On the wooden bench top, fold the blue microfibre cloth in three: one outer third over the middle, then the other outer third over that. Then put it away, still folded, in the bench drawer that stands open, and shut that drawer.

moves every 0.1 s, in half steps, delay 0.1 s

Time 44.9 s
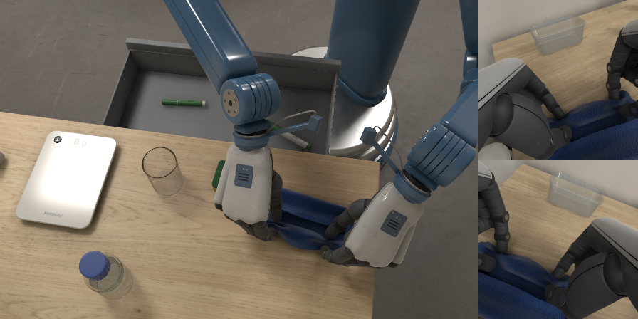C562 R505724329524597491466500406002t523550674i522585677m509562594r486558584l470557576e454652466 L533725320459590515533500594003t522450675i522414677m510438593r486441583l470442576e633717418

Ri500501501m500499505r500499504l501499504 Lm500500505r500501503l501501503
R501500504m500500505r500499504l501499503e510508497 L500498503t499504501i499499500m500500504r500501503l501501503
R501494504m500500504l500500503e507504497 L500494503m500500504r500500503
R500486503m500500503r500500502l500500502e505498496 L500484503r500500503l501500502
R500474503t499498501r500500502e502492493 L501472504i500500501m500500503
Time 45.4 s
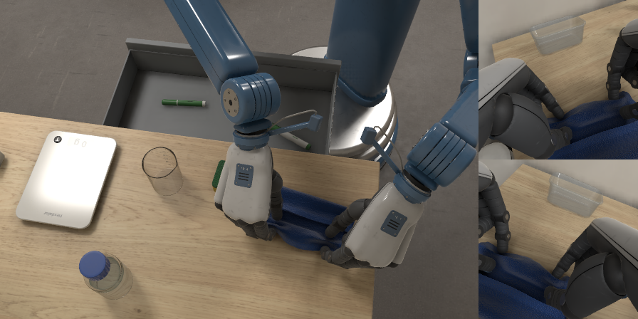C562 R505724329524597491466500406006t522547675i522587678m509562600r486558589l470556580e454653466 L533725320459590515533499594006t522452675i522411677m509438600r486442589l470444580e633716418

R500468503m500500502l501500501 L500468503l500500502
R501474504t499498501i499503500m500500503r500500503l500500502 L500474503t500507501i500496501m500500503r500500503l500500503
R501484504t500495501i499506500l500500502 L501484502t500510501i500492500m499500503
Rt500491500i499509500m499500503r500500502 Ll501500502
Ri500508500l501499501 Lr500501501
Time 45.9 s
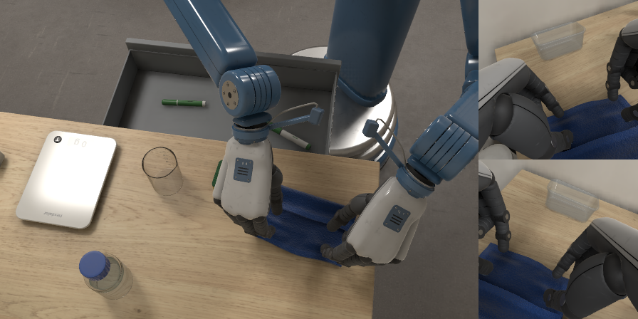C562 R505719329524597491466500406011t521543677i522589678m509562604r486558593l469556583e452650466 L533720320459590515533500594015t522459677i522408678m509438604r486442593l470444584e633716415

Ri500505500 L501498504m500500501
hold
R503502500 L500500500i499500500
R505508496 L499508493498500501500
R503516495 L500516490
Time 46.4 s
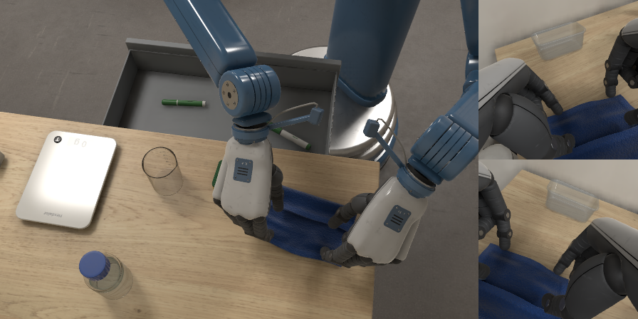C562 R505719329524597491466500406022t521536676i522596678m508562606r486557593l470555584e453650465 L533720320459590515533499594022t521464677i522403678m509438606r486443594l470444585e633716415

R502522496 L499520493
R502522499 L500520497
R501518502 L500518500
R501510504 L501512504
R501508504i499501500 L501508504
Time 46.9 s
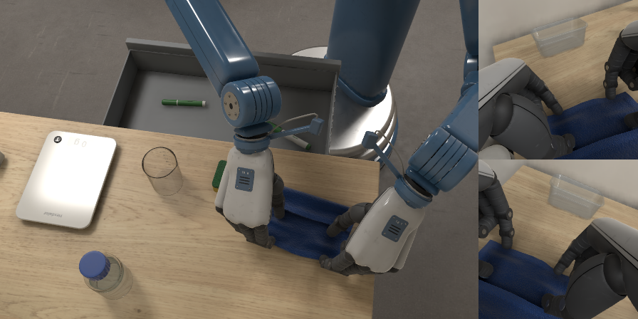C562 R505724327525597491466500406022t521536676i522596678m508562606r486557593l470555584e455652464 L533725317458590515533500594022t522464677i522403678m509438606r486443594l470444585e632716416

Ri499501500 Lt499501500
L498506501
Rt500499501i499501500 Lt498502500
R500508503 Lt499499500i500503500
Rt501508499i501493499m500500498r500500499l500500499 Lt499494499i501507499m500500497r500499498l500500498
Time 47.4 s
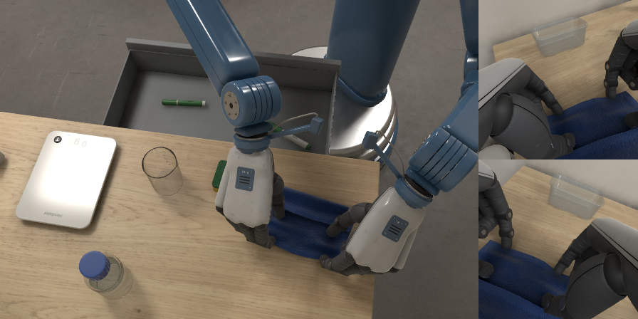C562 R505724327524597491466500406022t521536676i522596678m508562606r486557593l470555584e456653464 L533725317458590515533500594022t523463677i522403678m509438606r486443594l470444585e632716416

Rt501517496i502484496m500499495r500500496l501500496 Lt499489498i501512497m500501495r500500496l500500496
Rt502522494i503479494 Lt499488497i501511497r500500496l501500496
Rt501522494i502480494m500500495r500500496l501501496 Lt499485496i501513496m500500495r500500496l501499496
Rt500512497i501489497m500500495r500500496l501501496 Lt499490498i501508498m500500495r500500496l501499496
Rt500506499i500496500r500500496 Lt499495499i500504499r500499496
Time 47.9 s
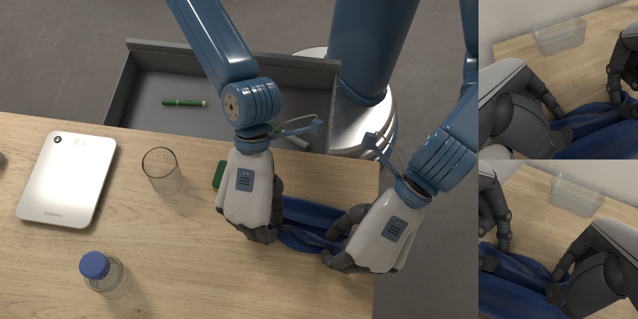C562 R505725327525597491466500406000t523554672i524579673m509561600r486557589l470556580e456653464 L533726317458590515533500594002t524451674i523416675m509439600r486443589l470444580e632716417

Rt500502500i500499501m500500496r500501496l500501497 Lt499501501i500499501m500500496r500499496l500499497
Rt499500501i499500501r500500497l500500498 Lt498502501i499498501m500500496r500499496l500499497
Rt499497501i499503501m501500500r499500500l501500500 Lt498504502i499497502m500500496r499499496l500499497
Rt499492502i499508502m500500506r500499503l501499505 Lt498505502i499497502m500499497l500499497
Rt498488503i498511503m500500507r499502507l500499505 Li499496501m500498499r499498499l500499499
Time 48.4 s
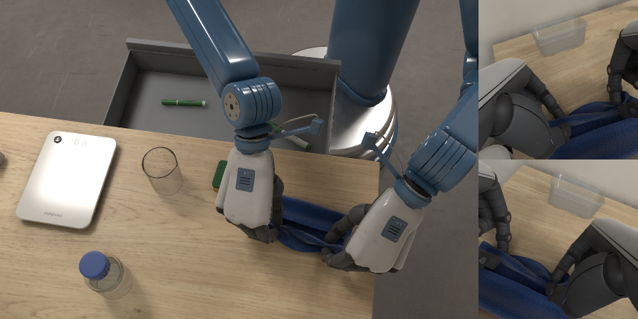C562 R506724327525597491466500406000t523554674i523580675m509561595r486557584l470557576e456653464 L533726317458590515533500594000t523447674i523418675m509439593r486442583l470442575e632716417

Rt498488503i498511503m499500504r500501506 Lt498505502i499498501m500499502r500499501l500500501
Rt498488503i498510503m500500503r500501505l500500503 Li499498501m500500504r500500503l501501503
Rt498492502m500500503 Lt499505502m500500503
Rt499493502r500499502l500500503 Li500498500m500500503r500501503l500501502
Rt499499501i499502501m500501503 Li500498501m500502505r500501506l500501502
